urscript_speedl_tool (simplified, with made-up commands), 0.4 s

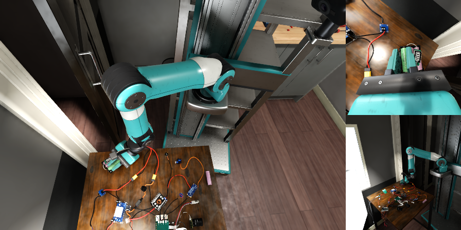R -195 740 203, -68 58 -45, -70 -31 65, 16. Camera 1462, 6 85 53, 100 -7 0

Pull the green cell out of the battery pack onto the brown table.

speedl(in_tool([-0.011, -0.001, 0.009, 0.00, 0.00, 0.00]), a=5)
rq_move(212)
